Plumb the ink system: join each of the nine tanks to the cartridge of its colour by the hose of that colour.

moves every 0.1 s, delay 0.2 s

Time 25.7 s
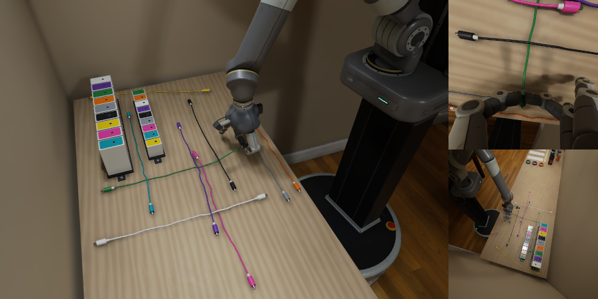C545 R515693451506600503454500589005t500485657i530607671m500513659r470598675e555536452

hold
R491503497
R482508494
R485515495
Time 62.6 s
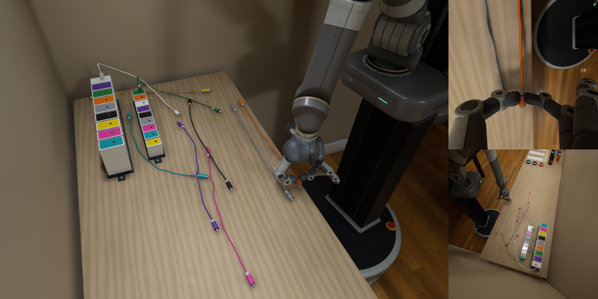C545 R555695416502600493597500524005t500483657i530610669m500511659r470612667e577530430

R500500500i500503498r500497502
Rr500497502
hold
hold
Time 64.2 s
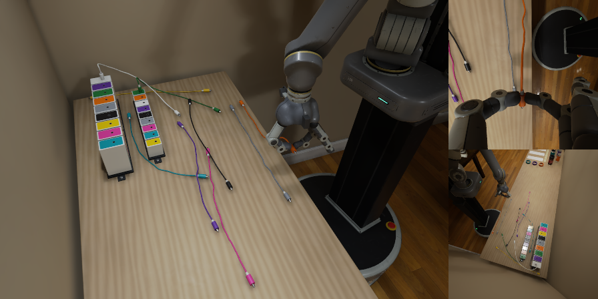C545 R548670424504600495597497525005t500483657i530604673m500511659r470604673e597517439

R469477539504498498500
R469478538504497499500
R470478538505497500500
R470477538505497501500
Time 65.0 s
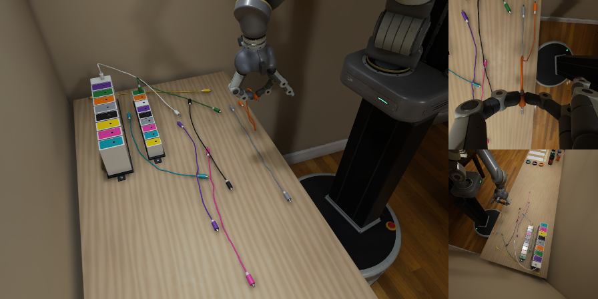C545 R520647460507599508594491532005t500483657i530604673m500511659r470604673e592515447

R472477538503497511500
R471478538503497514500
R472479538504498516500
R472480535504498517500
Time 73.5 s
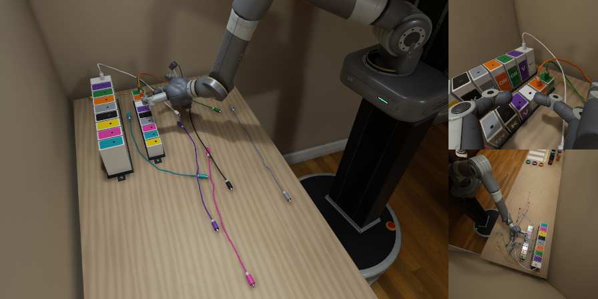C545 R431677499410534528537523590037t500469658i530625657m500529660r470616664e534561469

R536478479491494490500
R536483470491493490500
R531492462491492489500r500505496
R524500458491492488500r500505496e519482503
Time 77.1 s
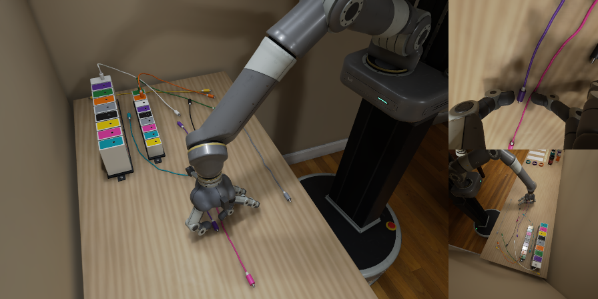C545 R493701381505600495579499562027t500473658i530625657m500523660r470624657e552564420

R500501500t500504500m500495500
Rt500504500m500495500
Rt500504500m500495500
Rt500504499m500495500
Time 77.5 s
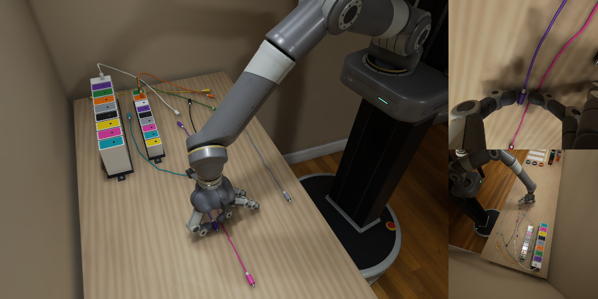C545 R493702381505600495579500562019t500476658i530625657m500518660r470625657e552565420

R500501500t500505499m500495500
Rm500499500
R500500500t500507496i500498502m500488493r500497503
R501495500t500515491i500495504m500476483r500493506
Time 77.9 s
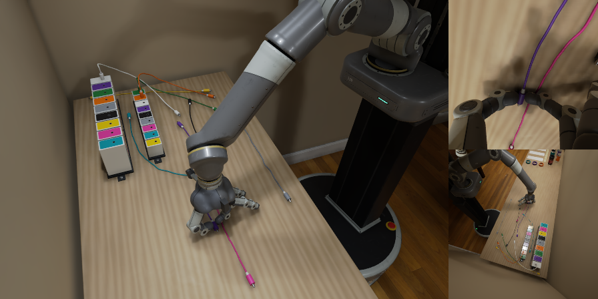C545 R493702381505600495579500562009t500480658i530625657m500513660r470625657e552565419

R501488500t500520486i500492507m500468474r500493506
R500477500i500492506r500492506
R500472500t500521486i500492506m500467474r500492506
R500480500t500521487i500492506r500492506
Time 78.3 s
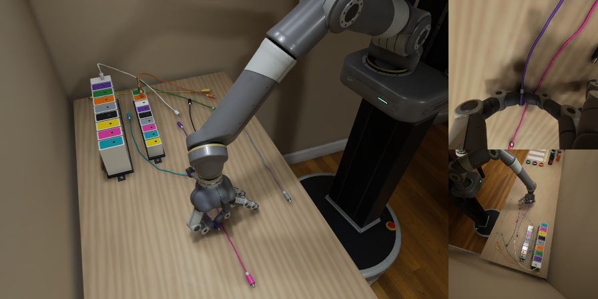C545 R493700381505600495579500562005t500482657i530620661m500511659r470619662e553563420

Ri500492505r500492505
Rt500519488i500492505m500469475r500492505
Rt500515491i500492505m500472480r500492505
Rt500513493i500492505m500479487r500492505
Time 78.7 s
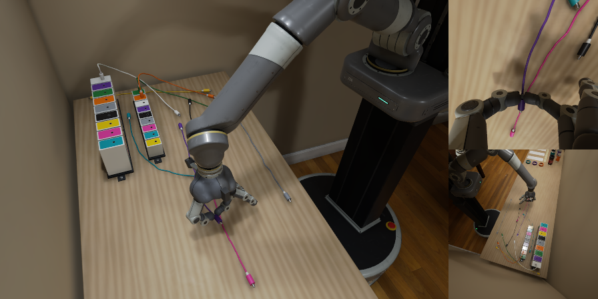C545 R493692381504600495579500562003t500484657i530612668m500510660r470611668e555558421

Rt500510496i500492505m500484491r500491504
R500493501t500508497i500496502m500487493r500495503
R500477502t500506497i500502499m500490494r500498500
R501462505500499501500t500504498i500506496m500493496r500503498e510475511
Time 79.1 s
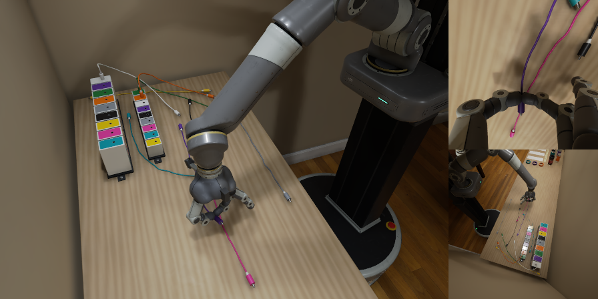C545 R493692381505600495579500562000t500486657i530600675m500506659r470599675e555558421

R503456513500498502500t500503499i500508495m500495498r500508495
R506456523500498502500i500508495r500512494
R508460531500497503500i500508495r500512493
R509465537501496504500i500507495m500494497r500509495
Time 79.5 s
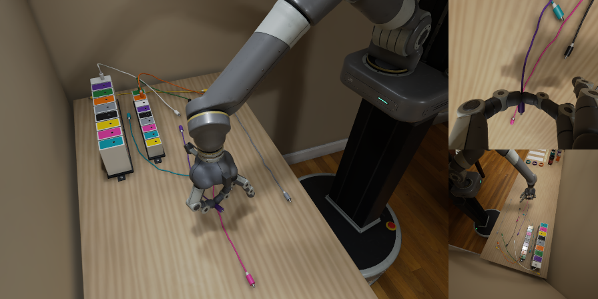C545 R493678384503600495578501563000t500486657i530604672m500507660r470600674e559548425

R510469542501495505500t500504498i500505496m500493496r500505496
R511473544501495506500t500505498
R511475545500495506500t500505497m500492495r500504496
R511475545500495505500t500506497m500491495
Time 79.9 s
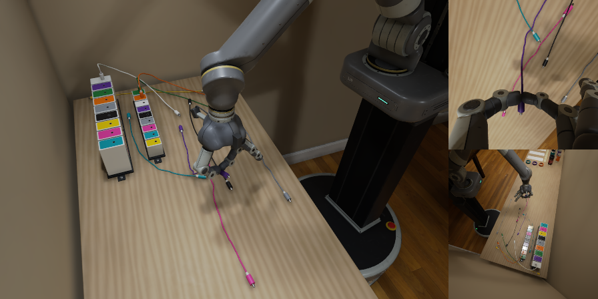C545 R497662400496600495574506567000t500486658i530612667m500507660r470614666e570531436

R511475545500496505500m500490494
R511476544500496505500m500489494r500507495
R511477545499497505500t500507496m500489493
R510478547499498505500t500508496i500499501m500488493
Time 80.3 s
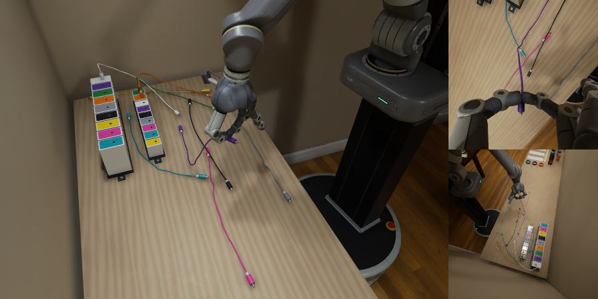C545 R501651420487599493567514573000t500486658i530614665m500507660r470612667e582519450

R509480548499499504500m500487492r500502498
R508483548499500504500
R507486549499502503500t500509495i500498501m500485491
R507488550499503502500t500510494i500497502m500485490r500502498
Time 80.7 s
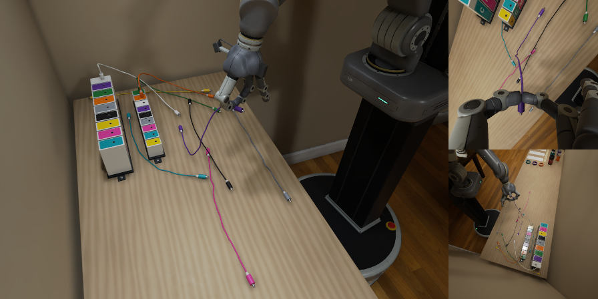C545 R506641440479597490563521575000t500486658i530613666m500507661r470616664e595511464

R506490551499505501500i500495503m500484490r500501499
R504493552499506501500t500511494i500492505m500483489r500499500
R503496551500507501500t500511493i500492505m500482488
R503498551501508501500i500492505r500501500
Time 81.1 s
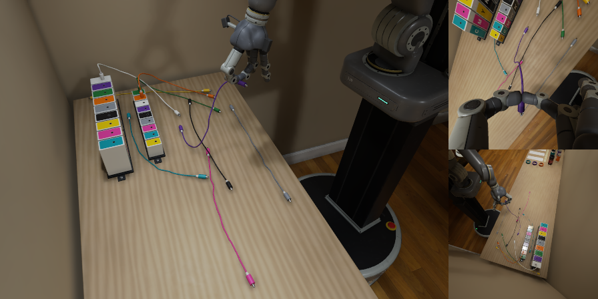C545 R508635463475596489565525571000t500486658i530610668m500507661r470611668e604508472

R502499551501509502500i500493504r500502499
R502500552502510502500i500495503
R502502552503510503500t500512493i500496502m500481488r500499500
R499506549504510504500
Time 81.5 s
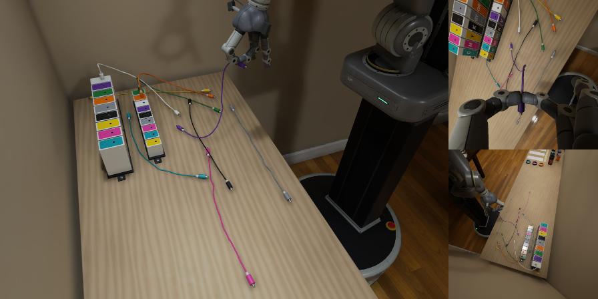C545 R509634485471595492573527563000t500486658i530600674m500507661r470609670e606508476

R494515544505510505500t500513492m500479486r500498501
R484521534506509507500t500515491i500499500m500477484r500495503
R468520520507508509500t500515490m500477483
R456515508508507511500t500516490i500502499m500476482r500497501
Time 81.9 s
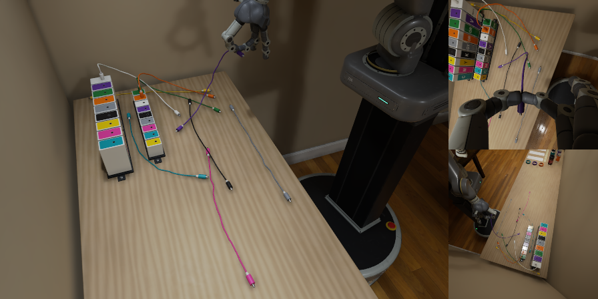C545 R508637507465594501580529553000t500486658i530597676m500506661r470607670e602508478

R450509501508506512500i500504498m500475482
R452505497508505514500t500516489i500505498m500474481
R456503496507504514500t500517489i500504498m500474480r500499500
R460502496507503514500t500518488m500473479e478510512
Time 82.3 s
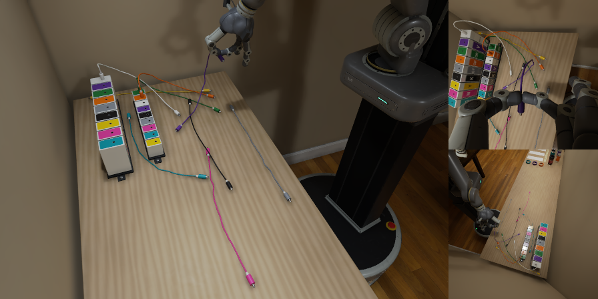C545 R494643513454588513581535548000t500487659i530597675m500506661r470602673e587513476

R461502496507502514500e477512513
R461502495507501515500m500472478e475514512
R461502496506500516500e472517510
R461503496506500516500t500519487i500499500m500471477e470520508
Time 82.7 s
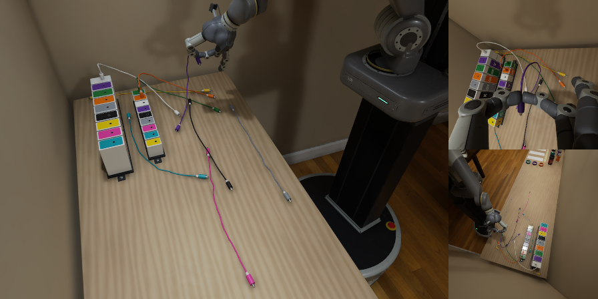C545 R473645513438574526575546548000t500487659i530601673m500507661r470601673e576517480

R459503495507499516500e467523506
R458503495507499517500t500520486m500469475r500499501
R456503495507499517500
R453504495507498517500t500521485i500499501m500468474r500498501
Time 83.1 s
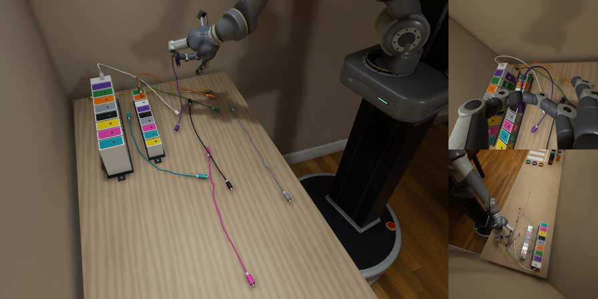C545 R455646512423555532563557553000t500487659i530600673m500507661r470601673e564526483

R451504495506498518500
R451505496507498517500i500498501m500467473r500498501
R454504496511497513500t500522484i500497501m500467472r500498501
R459503495514496509500m500466471
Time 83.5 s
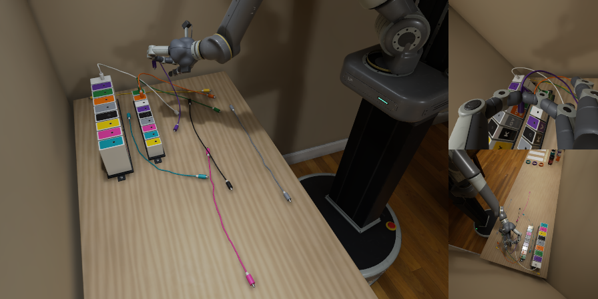C545 R435647512412531535547565560000t500487659i530600674m500507661r470599674e547541484

R466502495516496505500
R471502496517497502500t500523483i500499501m500465470r500498501
R473501496517497499500
R474502496517498497500
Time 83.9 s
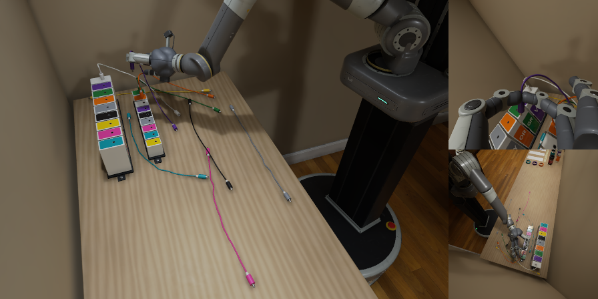C545 R417648511407512535536557574000t500487659i530597675m500507661r470598675e536558482

R475504497517498495500t500524482i500498501m500464469r500498501
R475506496517498494500
R475508497517499494500
R475513497516499494500
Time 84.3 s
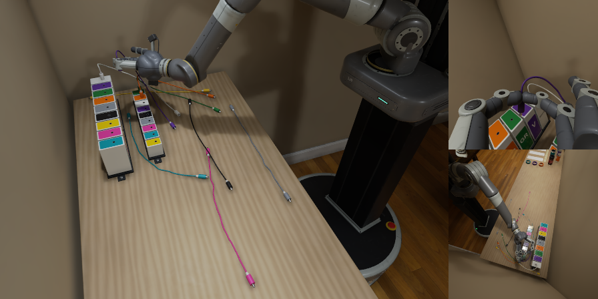C545 R407649511407506535535538586000t500487659i530596676m500507662r470596675e531567478

R475519497516498494500
R477522497514498494500
R482522497509499496500
R487518497505500498500
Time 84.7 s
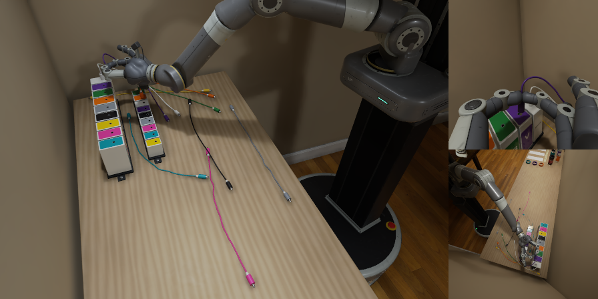C545 R394655510406506535535508593000t500487659i530595676m500507662r470595676e527580474

R491514497
R494508498t500523482i500499500m500465469r500499500
R498504499t500520486i500496501m500469475r500496502
R500504499t500517488i500495502m500473480r500495502
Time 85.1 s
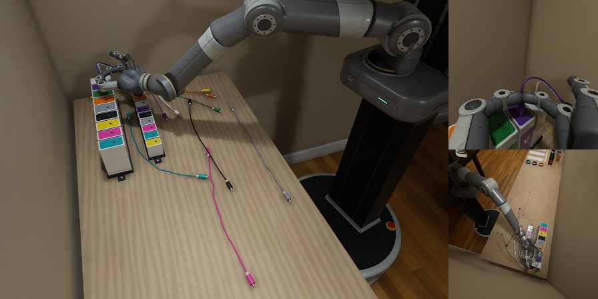C545 R388662510407506535535497594000t500487659i530595676m500507662r470595676e525592473

Rt500519487i500499501m500471477r500498501
Rt500521485i500501500m500468474r500501500
Rt500523483i500502499m500465470r500502499
Rt500524482i500502499m500464468
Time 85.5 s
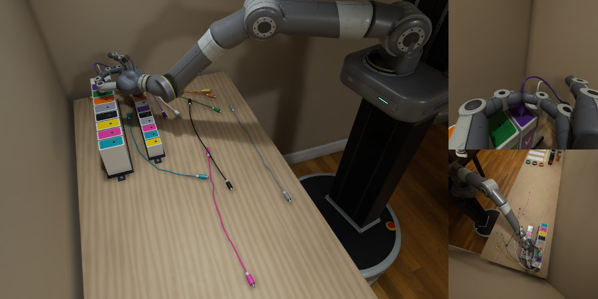C545 R387663510406506535535497594000t500487659i530591678m500507662r470591678e524593473

Rr500501499
hold
R500501499
R500499499
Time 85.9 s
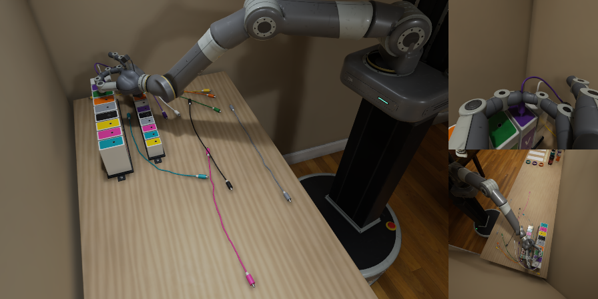C545 R387663510406506535535497594000t500487659i530594677m500507662r470593677e524593473

R498497499
R495497499t500522484i500499500m500467472r500499501
R496497500t500519487i500495502m500471477r500495502
Rt500516489i500493503m500475482r500492503
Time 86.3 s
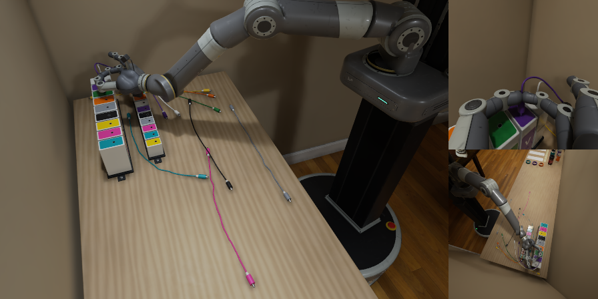C545 R387662510406506535535497594000t500487659i530594677m500507662r470594676e525593473

Rt500513492i500496502m500480487r500495502
Ri500501500r500501500
Ri500504498m500480486r500504499
hold
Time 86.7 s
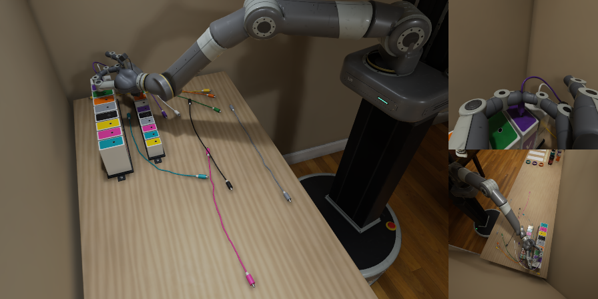C545 R386662510406506535535497594000t500487659i530589679m500507662r470589678e524593473

Ri500503498r500503499
hold
hold
R499501501
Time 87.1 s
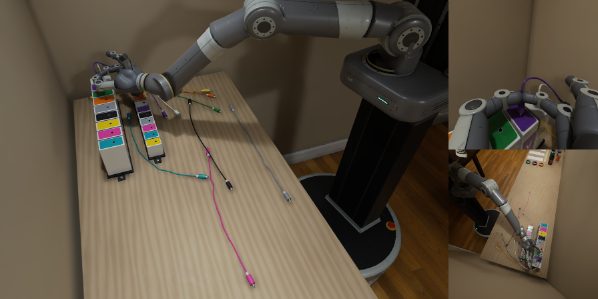C545 R386662510406506535535497594000t500487660i530592677m500507662r470592678e524593473

R498502502
R498504502
R500505500
R502504499
